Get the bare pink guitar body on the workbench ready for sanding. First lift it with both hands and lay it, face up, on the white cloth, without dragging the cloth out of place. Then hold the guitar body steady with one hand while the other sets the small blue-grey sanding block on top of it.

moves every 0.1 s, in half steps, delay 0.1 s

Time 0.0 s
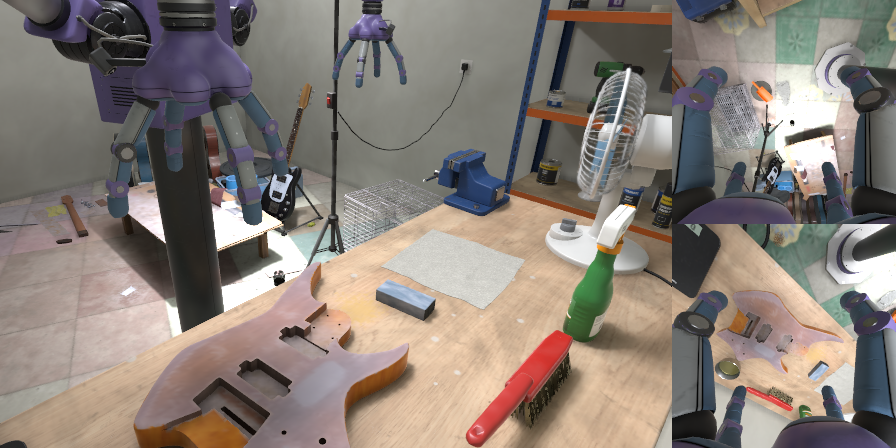C526 R460550385500600500577500564195t500390679i609500679m500609679r391500679 L528550615500600500467500406195t500610679i610500679m500390679r390500679

hold
E509499
E531498
E563495
E595493
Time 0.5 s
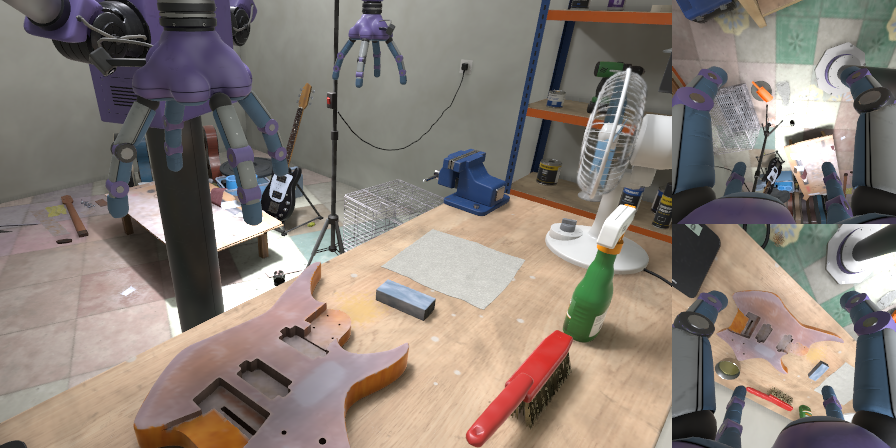C526 R460550385500600500577500564195t500390679i609500679m500609679r391500679 L528550615500600500467500406195t500610679i610500679m500390679r390500679

E621491
E636489
E638489
E628490
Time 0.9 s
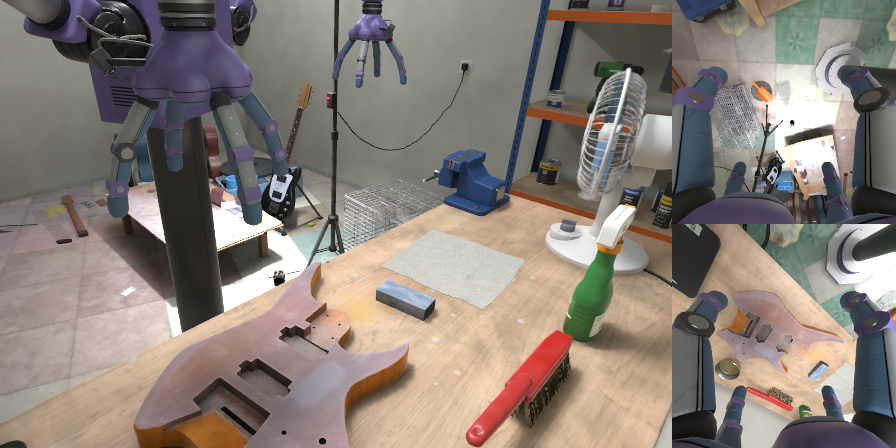C526 R460550385500600500577500564195t500390679i609500679m500609679r391500679 L528550615500600500467500406195t500610679i610500679m500390679r390500679

E605492
E573495
hold
hold
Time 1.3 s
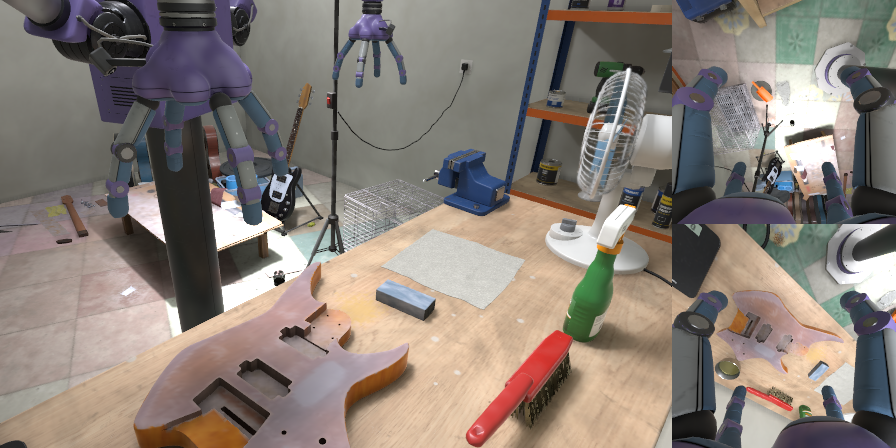C526 R460550385500600500577500564195t500390679i609500679m500609679r391500679 L528550615500600500467500406195t500610679i610500679m500390679r390500679

hold
hold
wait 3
E494500
E474502
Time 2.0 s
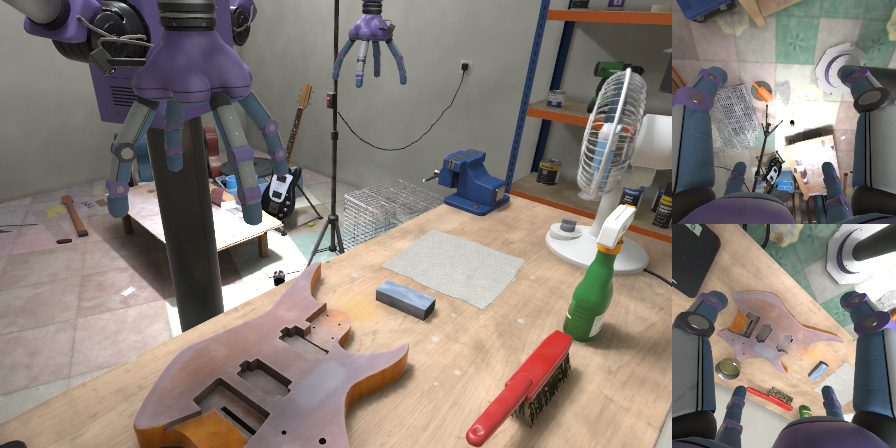C526 R460550385500600500577500564195t500390679i609500679m500609679r391500679 L528550615500600500467500406195t500610679i610500679m500390679r390500679

E444506
E411510
E384513
E367515
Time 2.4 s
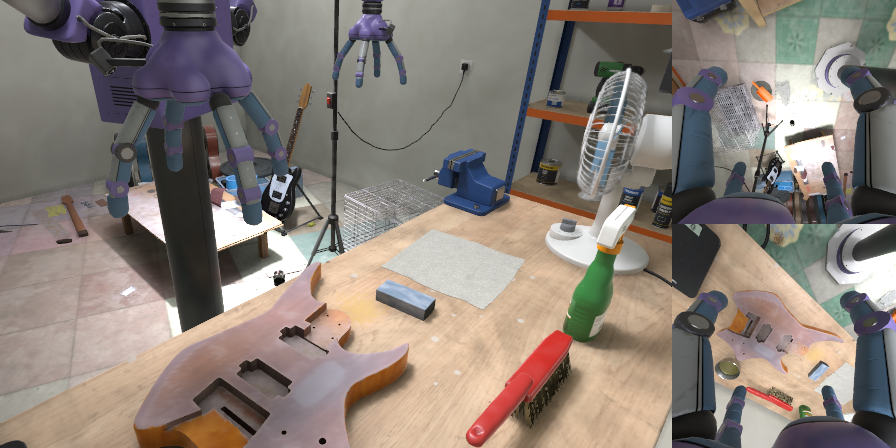C526 R460550385500600500577500564195t500390679i609500679m500609679r391500679 L528550615500600500467500406195t500610679i610500679m500390679r390500679

E362516
E371515
E392512
E424509
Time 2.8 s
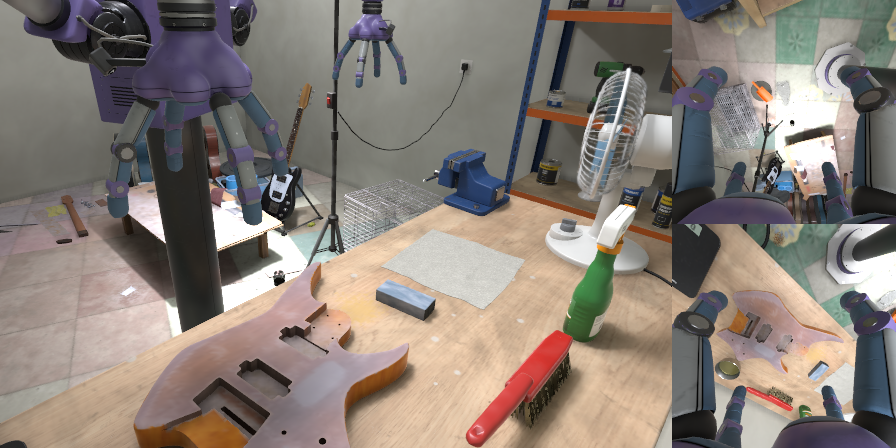C526 R460550385500600500577500564195t500390679i609500679m500609679r391500679 L528550615500600500467500406195t500610679i610500679m500390679r390500679

hold
hold
hold
hold
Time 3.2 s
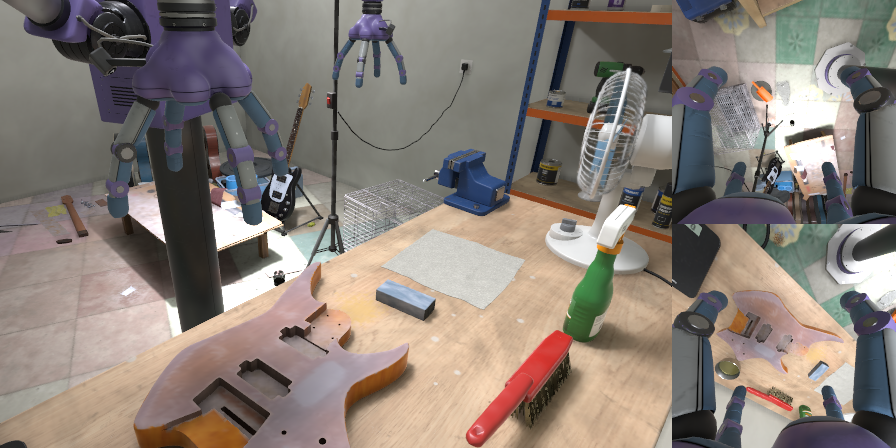C526 R460550385500600500577500564195t500390679i609500679m500609679r391500679 L528550615500600500467500406195t500610679i610500679m500390679r390500679

hold
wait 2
R521510503511506488500t500509500i491500500m500491500r509500500 L507506484484484506500t500490500i490500500m500510500r510500500
R542524507521510475500t500512500i488500500m500488500r512500500 L515512464467468514500t500488500i488500500m500512500r512500500
R559534508529514466500t500511500i489500500m500489500r511500500 L522518451455458521500t500489500i489500500m500511500r511500500
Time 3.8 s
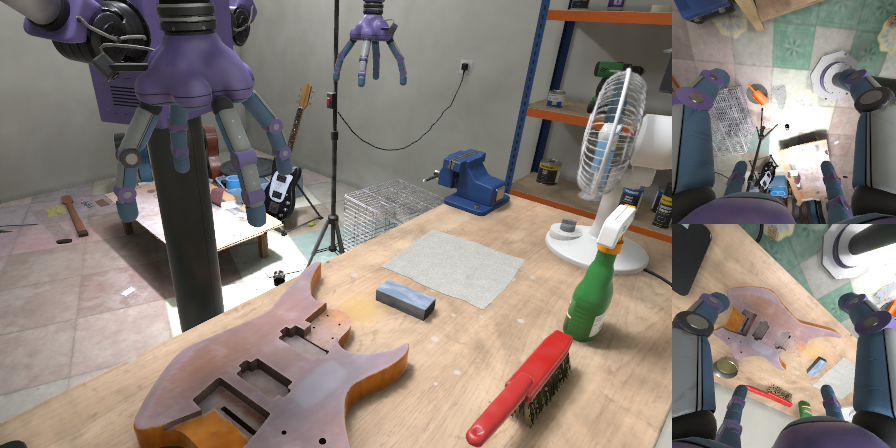C526 R464553386509599507579489560182t500399679i601500679m500601679r399500679 L530552611496599488479488403182t500601679i601500679m500399679r399500679

R569540511535518461500t500507499i490500499m500490499r510500499 L522520442449452524500t500493500i489500500m500511500r511500500
R574542514538520458500t500505500i489500500m500489500r511500500 L522520442446450526500t500495500i489500500m500511500r511500500
R575542516538522455500t500505500i489500500m500489500r511500500 L524522444445450530500t500495500i489500500m500511500r511500500
R571542514538522455500t500506500i488500500m500488500r512500500 L522522442444450533500t500494500i489500500m500511500r511500500
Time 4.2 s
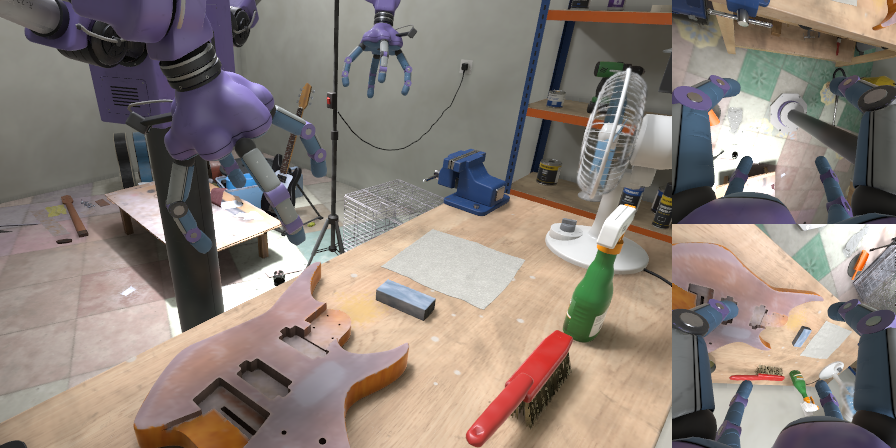C526 R478560389535590527578457545163t500407679i589500679m500589679r411500679 L533555599489588455513456411163t500593679i589500679m500411679r411500679

R570544515538524455500t500508500i489500500m500489500r511500500 L522522442444452533500t500493500i489500500m500511500r511500500
R568542516535526455500t500508500i489500500m500489500r511500500 L521522444446452532500t500492500i489500500m500511500r511500500
R564540517534528456500t500509500i488500500m500488500r512500500 L519520448447454533500t500491500i489500500m500512500r512500500
R550532516528524464500t500509500i488500500m500488500r512500500 L514514457456462529500t500491500i488500500m500512500r512500500
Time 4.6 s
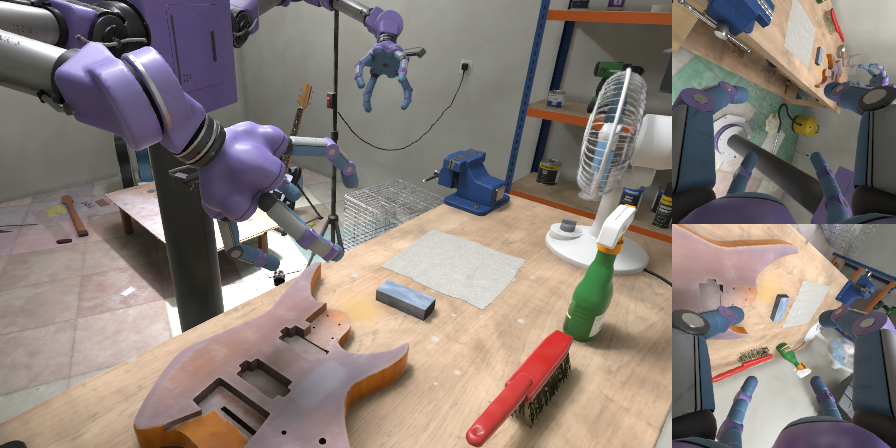C526 R495569394569561539562423512136t500418679i573500679m500573679r427500679 L538559585494556418558435451137t500582679i574500679m500426679r426500679

R539524512521520472500t500509500i488500500m500488500r512500500 L513512469467470520500t500491500i488500500m500512500r512500500
R532518510516518476500t500509500i488500500m500488500r512500500 L510510474473474517500t500491500i488500500m500512500r512500500
R526520512516518479500t500509500i488500500m500488500r512500500 L507510474471476519500t500491500i488500500m500512500r512500500
R527522514518522478500t500511500i495500500m500495500r505500500 L509512470470472520500t500489500i488500500m500512500r512500500
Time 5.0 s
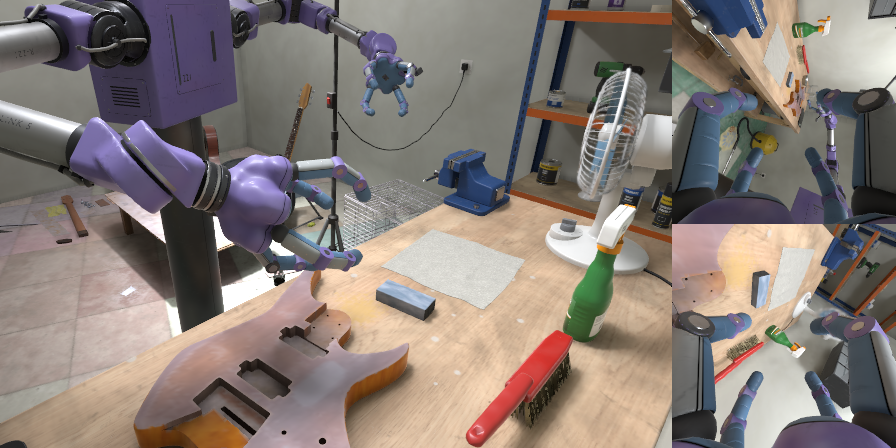C526 R502572396582544537549413495112t500428679i561500679m500561679r439500679 L541560579503539408573437476113t500572679i561500679m500439679r439500679

R526524515519526476500t500512500i496500500m500495500r504500500 L509512470467468522500t500488500i487500500m500513500r513500500
R524522516519528476500t500512500 L506512469466468525500t500488500i487500500m500513500r513500500
R521520516516528482500t500502500i493500499m500493499r507500499 L505510472469470526500t500487500i494500500m500506500r506500500
R517516517514526486500t500508498i484500496m500484496r516500496 L504508476474470522500t500487500i494500500m500506500r506500500
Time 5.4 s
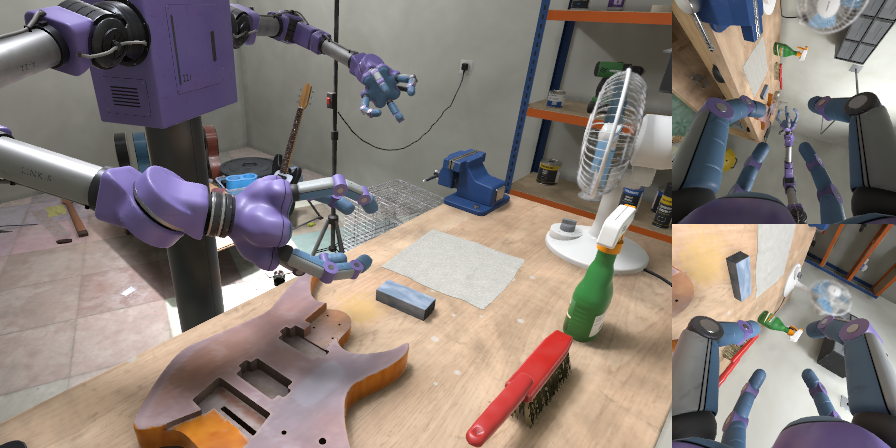C526 R507576399593525526532409475092t500443679i555500679m500554679r445500679 L543562573519518403586449507083t500557679i546500679m500454679r454500679

R513514515511526488500t500505499i495500499m500495499r505500499 L502508480477472522500t500487500
R514514514512526490500t500503500i505500501m500506501r495500501 L502508480476472525500t500496498i490500497m500510497r510500497
R514514517515528490500t500499501i509500502 L501506479477468529500t500496500i499500500m500501500r501500500
R512510518515530490500 L499506480480468532500t500498500i501500500
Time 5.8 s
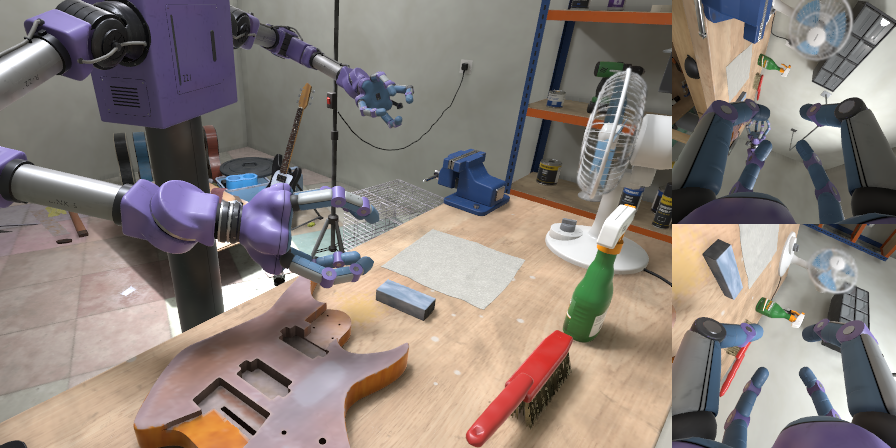C526 R511579402599514506516410459086t500446678i552500678m500552678r448500678 L544563568540504408589472537063t500544678i539500678m500462678r462500678

R514512517515532490500 L496506480481468534500
R515512518516532494500 L499504480481468537500t500499500
R515516521519532497500 L499502480483468540500m500499500r499500500
R518516522520532502500 L502500480485472541500
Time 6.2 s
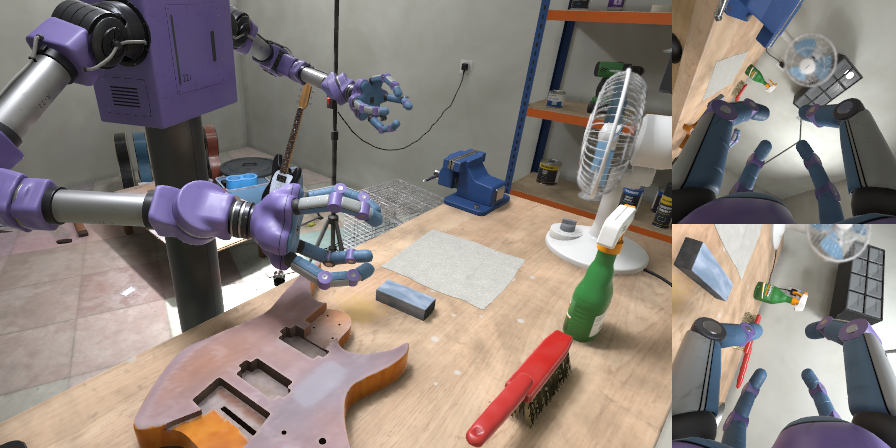C526 R514582405598510484500415447088t500446679i554500679m500554679r446500679 L544564564559506420580503559064t500542679i542500679m500459679r459500679

R519516520519530505500 L502500477488478541500
R522516521520528509500 L502502475487482544500
R525520521521528513500 L505502472490486547500
R528520521522526518500 L509502470488490549500
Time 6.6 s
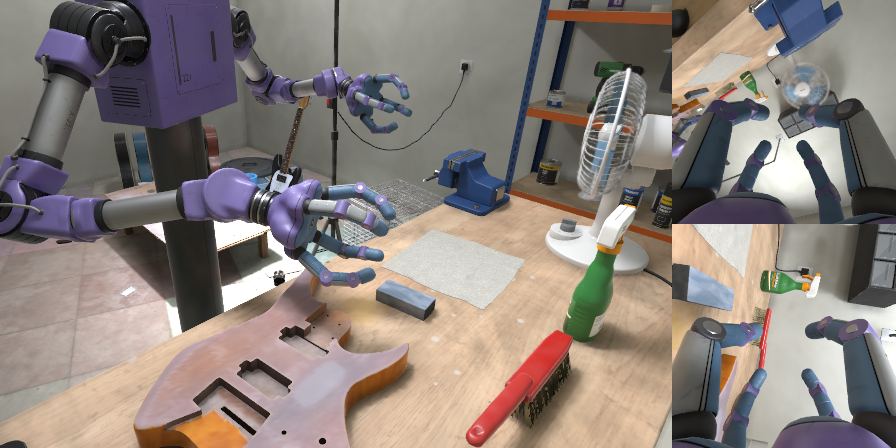C526 R518585408593518468493423437088t500446679i554500679m500554679r446500679 L545564560566517427567530568064t500542679i542500679m500458679r458500679

R531520521522522521500 L510502465488494549500
R529520520521520522500 L512504461491496549500
R529522520520520525500 L514506457493498548500
R531524521522518526500 L516506453494498549500
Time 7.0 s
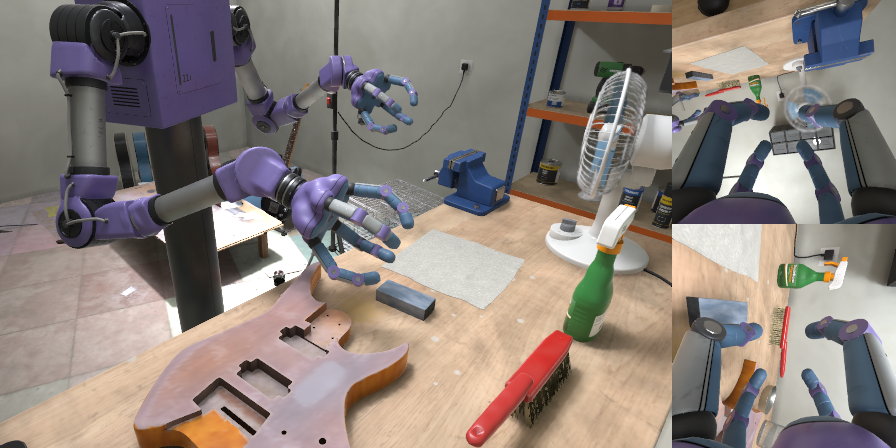C526 R524590412583537457492433426088t500446679i554500679m500554679r446500679 L547565552561533428548557567064t500542679i542500679m500458679r458500679

R531522521520516527500 L516506450495500551500
R528520518518516524500 L517506445498500551500
R525518518515514521500 L517508442502500553500
R520516515514512520500 L517510436505498556500
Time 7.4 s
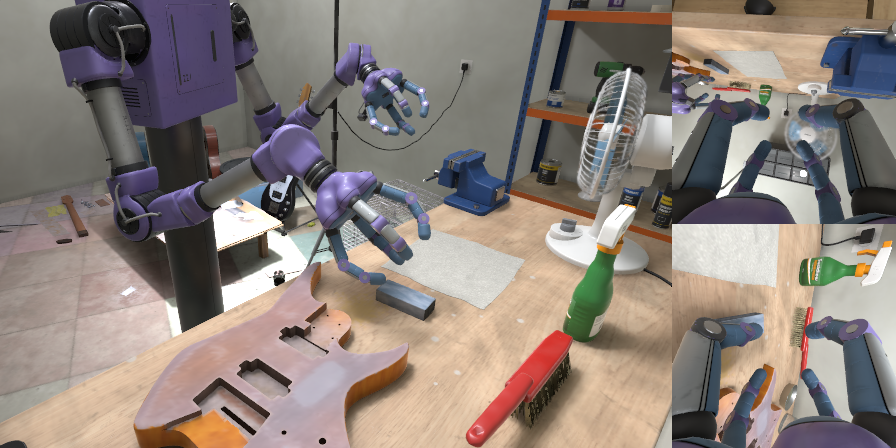C526 R530596417569556454494442419088t500446679i554500679m500554679r446500679 L550567540546550426523573564064t500542679i542500679m500458679r458500679

R517512512511508517500 L519512432506496557500
R512508508507506512500 L518516425511496561500
R505504503504504507500 L518518418517496564500
L517522413522494565500
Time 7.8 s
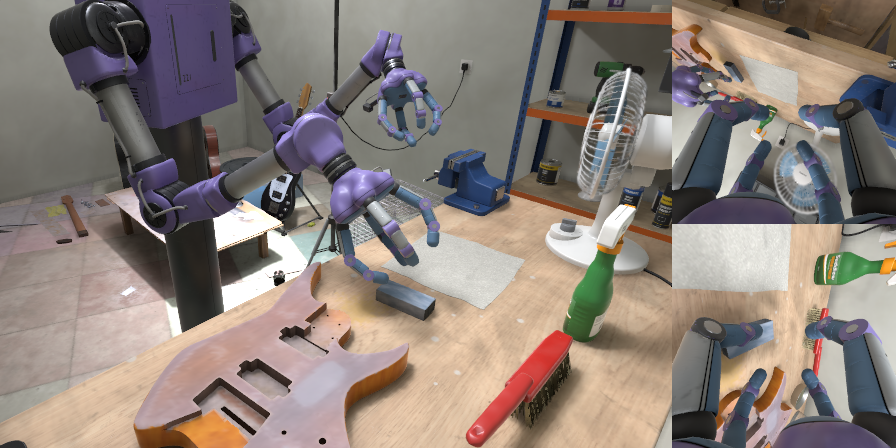C526 R533598419560566455495447415088t500446679i554500679m500554679r446500679 L553571525521569430489572568064t500542679i542500679m500458679r458500679

L515526420523492559500
L512528430523492553500
L511530447523494543500
L507526458520494533500
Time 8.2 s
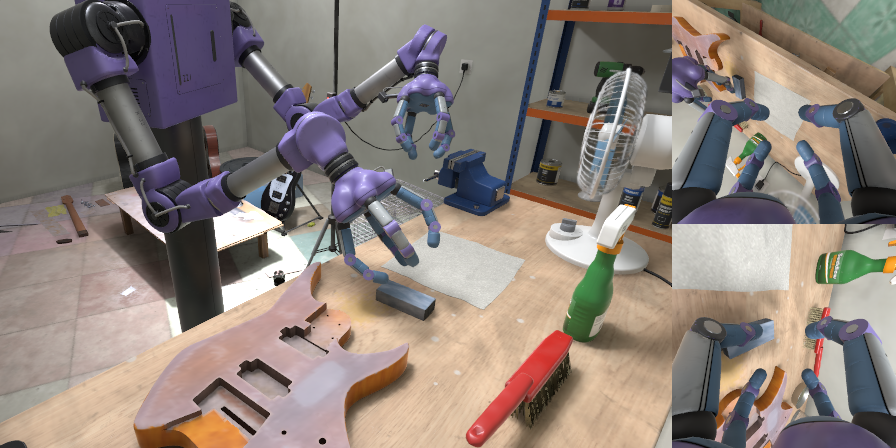C526 R533598419559567455495447415088t500446679i554500679m500554679r446500679 L555577509491582443459549577064t500542679i542500679m500458679r458500679

L502516477512496518500
L499506493
hold
hold
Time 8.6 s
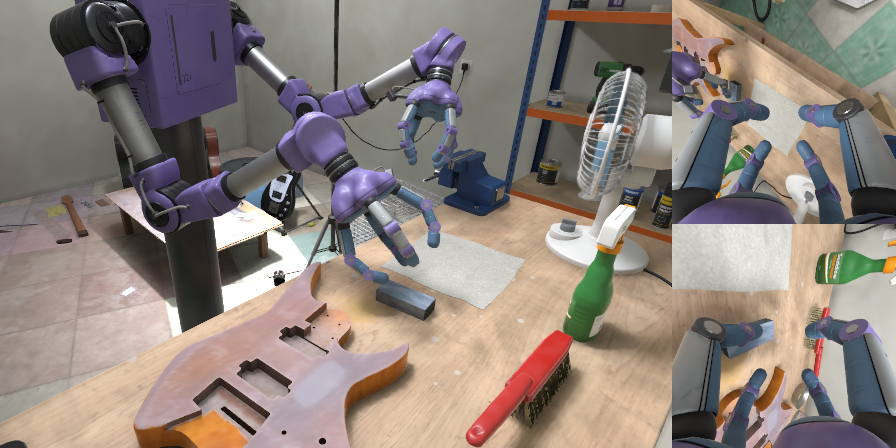C526 R533598419559567455495447415088t500446679i554500679m500554679r446500679 L555579505482584449453538580064t500542679i542500679m500458679r458500679

R506518501500502500500
R513534503500506500500
R516544500500508500500
R516544497500506500500
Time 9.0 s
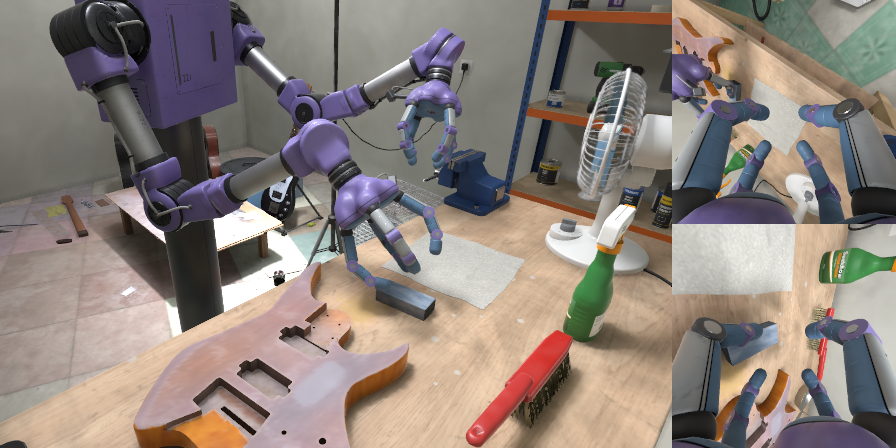C526 R535604419557567453492447415088t500446679i554500679m500554679r446500679 L555580505482584449453538580064t500542679i542500679m500458679r458500679

R512540495
R509534495
R506526495
R506520495
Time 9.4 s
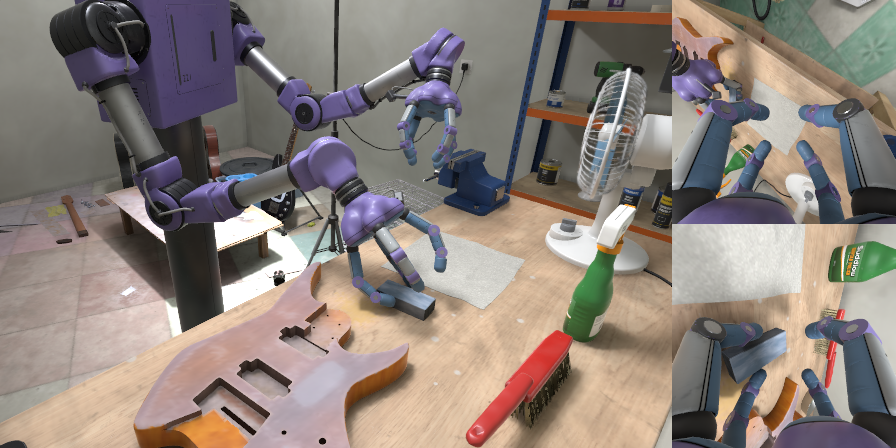C526 R537611418557567452491447415088t500446679i554500679m500554679r446500679 L555580505482584449453538580064t500542679i542500679m500458679r458500679

hold
hold
hold
Rt500512500i488500500m500488500r512500500
hold
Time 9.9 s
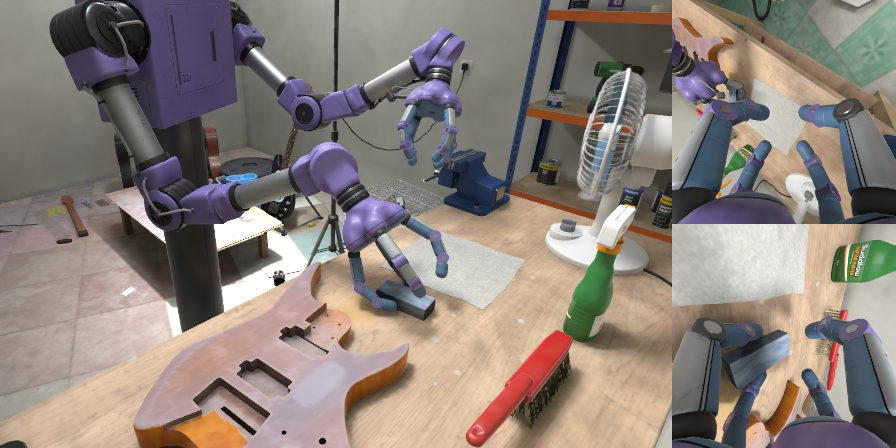C526 R537613418557567452491447415088t500446679i554500679m500554679r446500679 L555580505482584449453538579064t500542679i542500679m500458679r458500679

Rt500512500i488500500m500488500r512500500
Rt500502499i498500499m500498499r503500499
Rt500503498i495500498m500495498r506500497
Rt500506497i492500497m500492497r510499496
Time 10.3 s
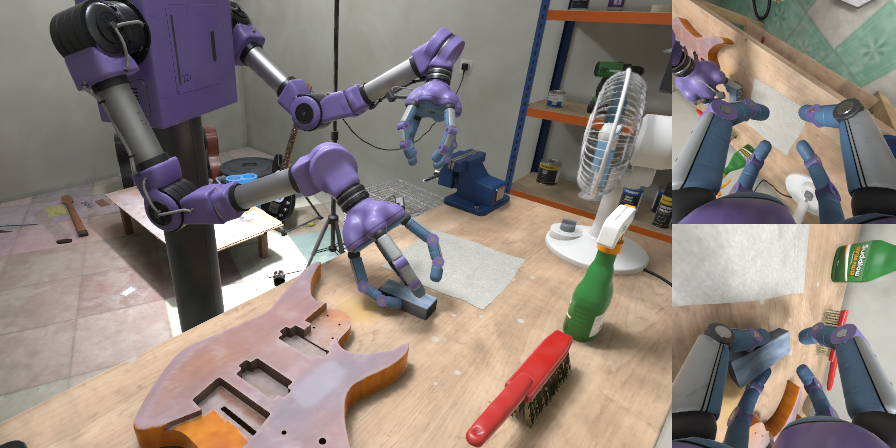C526 R537613417557567452491447415064t500458679i542500679m500542679r457501679 L555580505482584449453538579064t500542679i542500679m500458679r458500679

Rt500507498i491500497m500491497r510499497
Rt500507498i493500498m500493498r509497498
R500500500t500507498i496500499m500496499r509495498
Rt500507498i497500499m500497499
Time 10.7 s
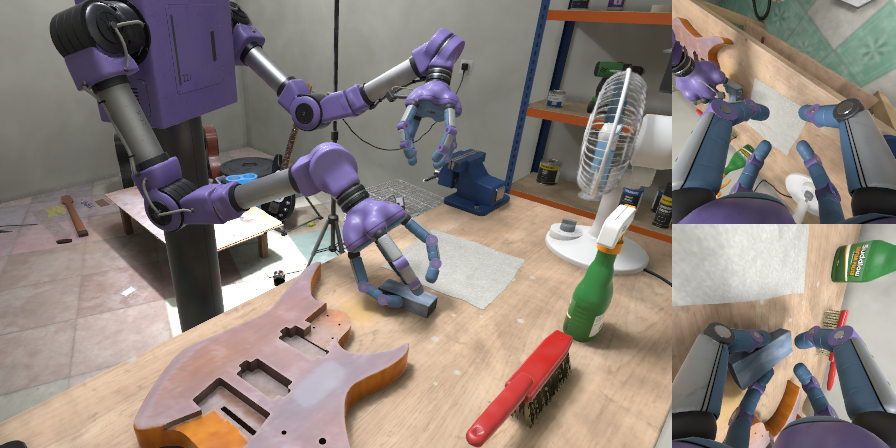C526 R537613417557567452491447415053t500460678i533500675m500533675r461503678 L555580505482584449453538579064t500542679i542500679m500458679r458500679

Rr509494497
R500490500
R500468500
R505444496
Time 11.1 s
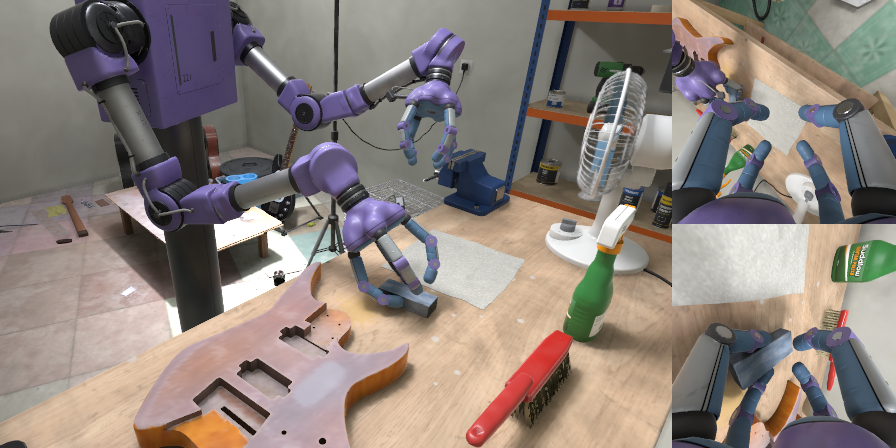C526 R537612417557567452491447415050t500461678i531500675m500531675r461503678 L555580505482584449453538579064t500542679i542500679m500458679r458500679

R511428485500494500500
R530430464500484500500
R553448435500472500500t500507498r509493497
R569470420500464500500
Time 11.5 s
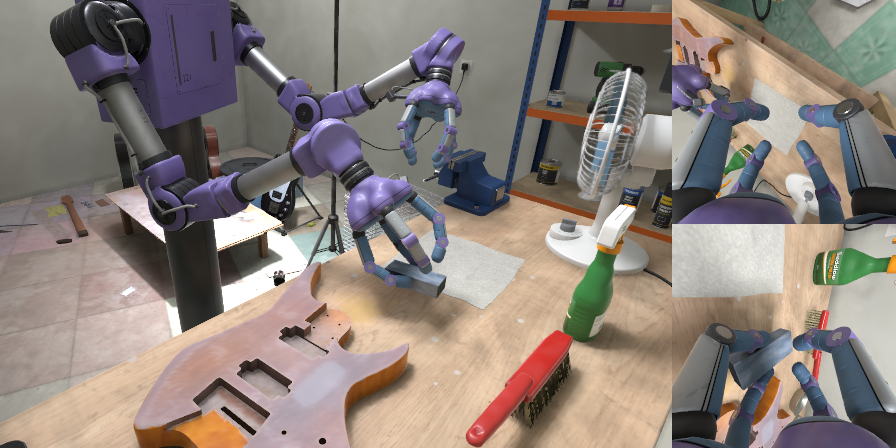C526 R540599414559567455495447415050t500461678i531500675m500531675r461503678 L555579505482584449453538579064t500542679i542500679m500458679r458500679

R572490414500460500500
R564512421502464499500
R552536434502470499500
R535554455500480497500
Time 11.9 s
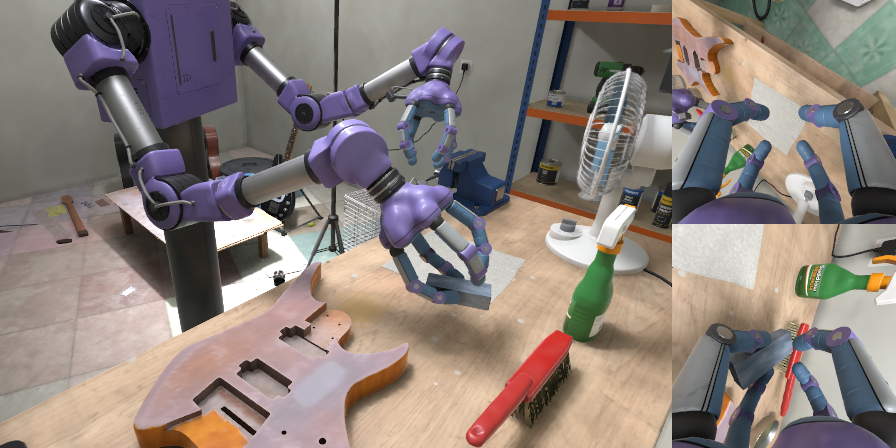C526 R557597396569567474520448417050t500461678i531500675m500531675r461503678 L555580505482584449453538579064t500542679i542500679m500458679r458500679

R519562476499488498500r509492496
R508560491
R503552497
R500540500
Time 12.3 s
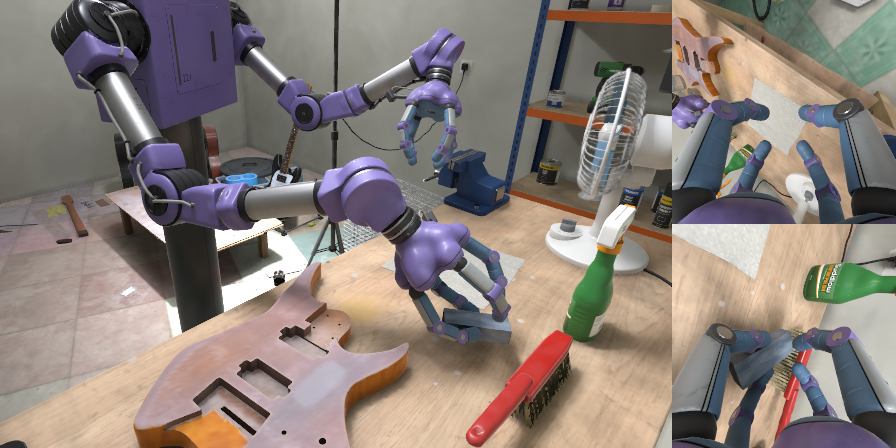C526 R561608391571567480527448419050t500461678i531500675m500531675r461503678 L555580505482584449453538579064t500542679i542500679m500458679r458500679

R498528501
R498516501
hold
hold
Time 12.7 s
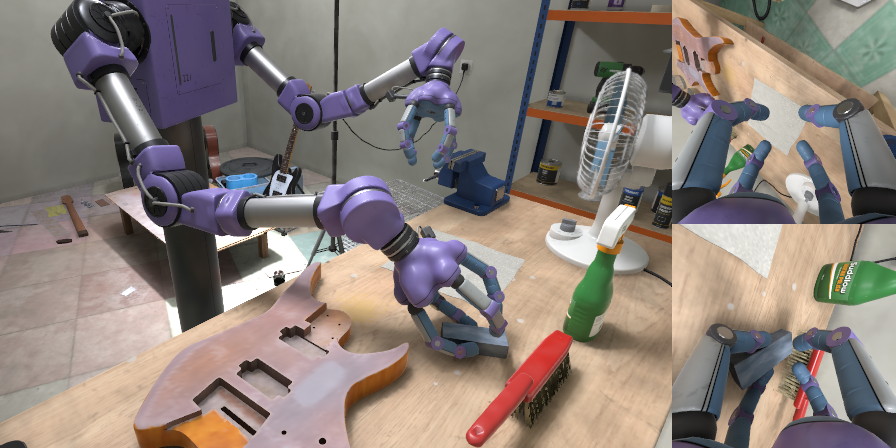C526 R561614391572567480526447419049t500462678i531500675m500531675r460503678 L555579505482584449453538579064t500542679i542500679m500458679r458500679

hold
R500504500t500502499r505496499
R500500500t500499500r501500500
R498496501t500498500i502500500m500502500r498500500
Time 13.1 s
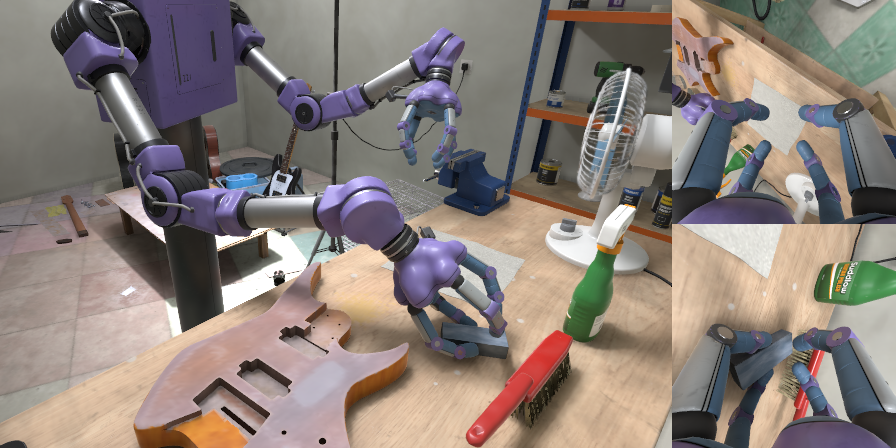C526 R561614391572567480526447419049t500463678i531500675m500531675r459503678 L555580505482584449453538579064t500542679i542500679m500458679r458500679

R498490501t500499500i501500500m500501500r500499499
R491472502t500498500i503500500m500503500r498499499
R480450504498498501500t500496500i506500501m500506501r497499500
R463434502494492508500t500486501i518500503m500517503r486498501
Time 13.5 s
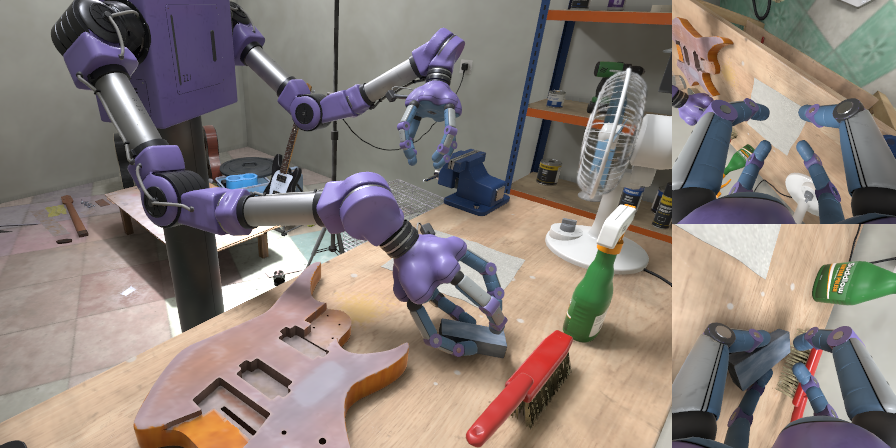C526 R560611392571567479526447419053t500460678i532500675m500532675r457503678 L555580505482584449453538579064t500542679i542500679m500458679r458500679

R449430501486486514500t500487500i518500503m500518503r487497500
R435438494476478525500i514500503m500514503r493498501
R429452489470468533500t500498500i508500501m500508501r499499500
R428462485469462538500i504500501m500504501
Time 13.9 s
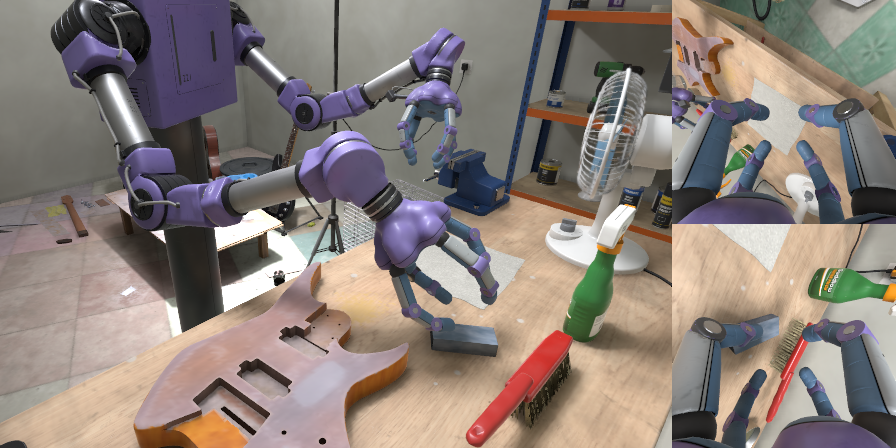C526 R549598392567572479539442428084t500446678i550500678m500550678r445501678 L555579505482584449453538579064t500542679i542500679m500458679r458500679

R428468485472460539500
R428470485475458539500
R428472485477458538500
R430472485481458537500
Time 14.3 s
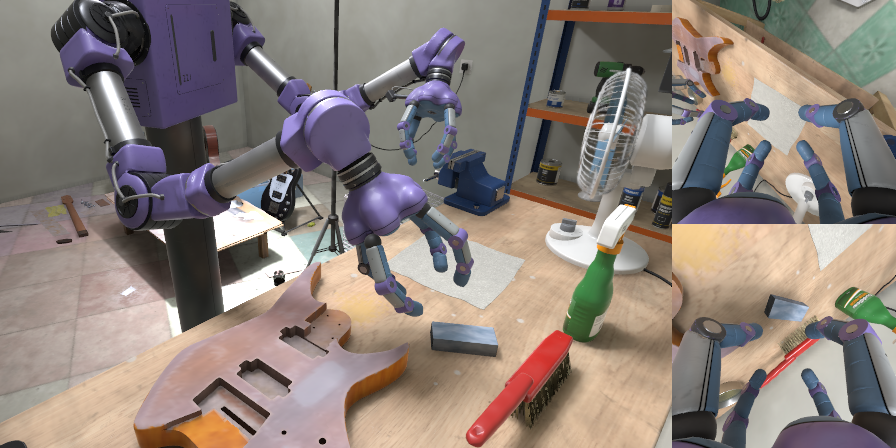C526 R533591389552583479571445457088t500446679i554500679m500554679r445500679 L555580505482584449453538579064t500542679i542500679m500458679r458500679

R435476484484458534500
R443478485490464529500
R454482489494472524500
R475490495496482514500
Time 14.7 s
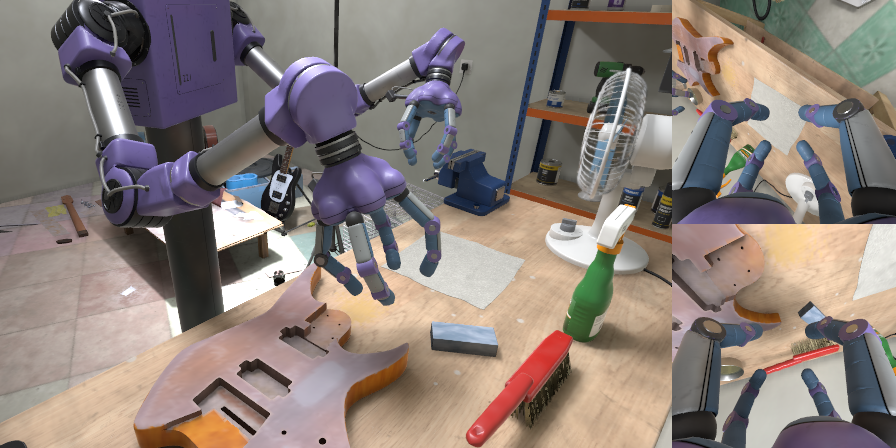C526 R519586386538591482591460487088t500446679i554500679m500554679r445500679 L555580505482584449453538579064t500542679i542500679m500458679r458500679

hold
hold
hold
Rt500499500i501500500m500501500
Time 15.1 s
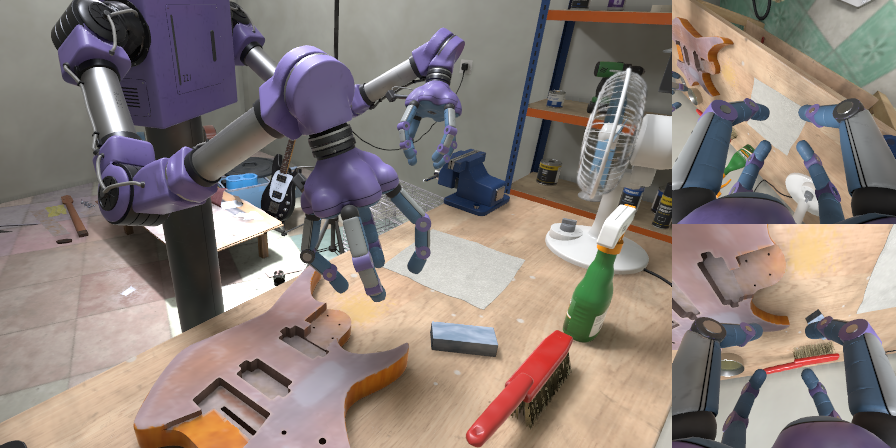C526 R516584386534593483594465495088t500446679i554500679m500554679r445500679 L555580505482584449453538579064t500542679i542500679m500458679r458500679

Rt500492503i513500503m500509503r486500503
Rt500475505i538500503m500526504r458500503
Rt500458502i573500489m500538502r436500494
Rt500458498i567500483m500544497r430499478
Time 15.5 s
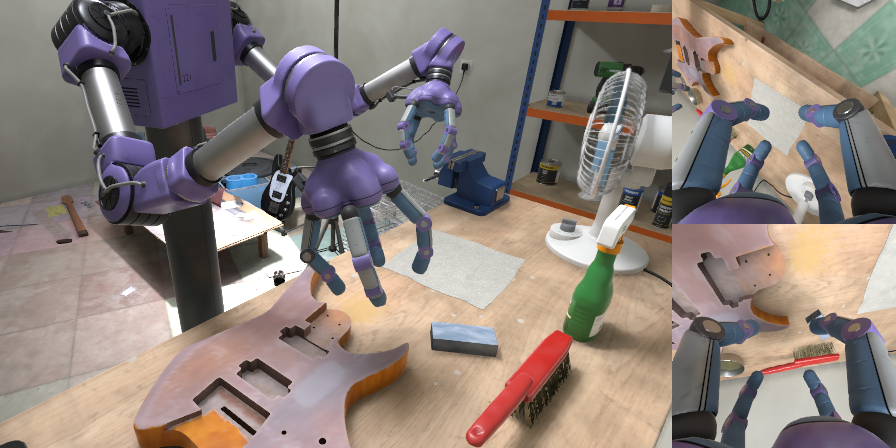C526 R516584386534593483594465495123t500428683i580500683m500571683r417501683 L555580505482584449453538579064t500542679i542500679m500458679r458500679

Rt500472496i544500482m500532496r451499477
Rt500487497i518500489r476500485
Rt500494498i513500490r489500492
hold
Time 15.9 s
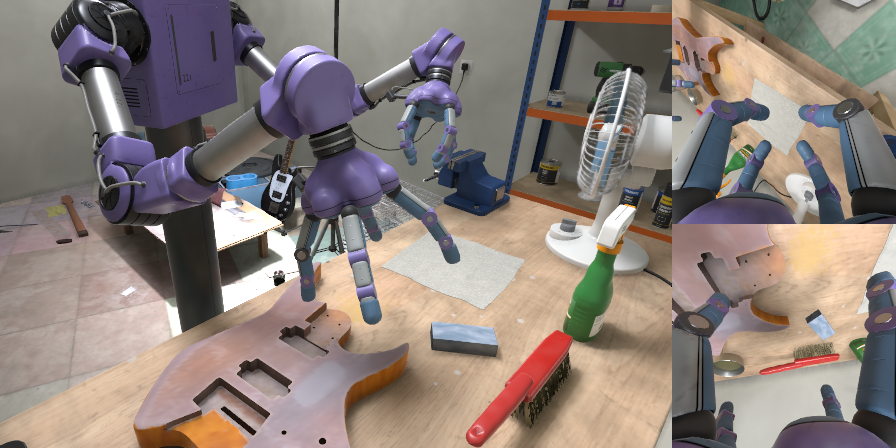C526 R516584386534593483594465495195t500392680i637500665m500609679r359500661 L555580505482584449453538579064t500542679i542500679m500458679r458500679

R499500498t500506500m500494500 L500500500498498501500
R490502498497494503500t500514500m500488500 L500500500502490506500
R482506497495488504500i501500499 L500500500503482510500
R475508495494484505500t500508499m500490499 L500498500504476515500
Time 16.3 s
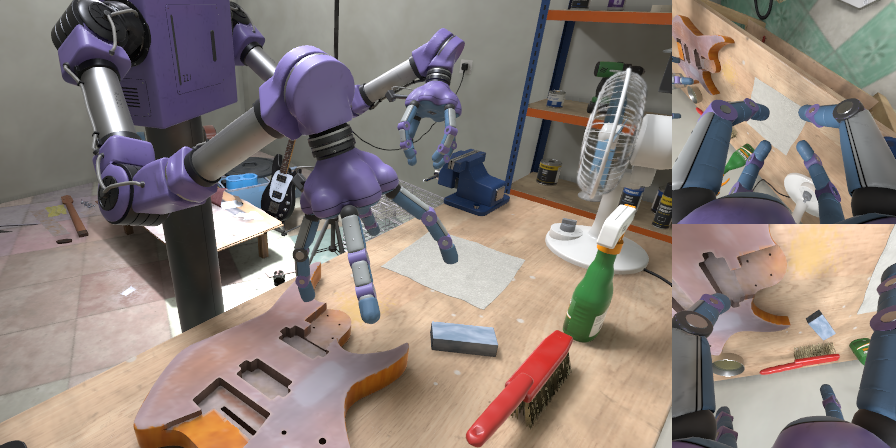C526 R514585385533593483594466498180t500401679i645500658m500600680r354500657 L555580505482584449448536577064t500542679i542500679m500458679r458500679

R469508494494480508500t500505500m500490500 L501500502505470519500
R465508492492476509500t500505500m500489500 L500500500508464522500
R462512492492474509500t500506500m500489500 L500500500510460525500
R457512492492472509500t500507500m500489500 L500500500509458526500
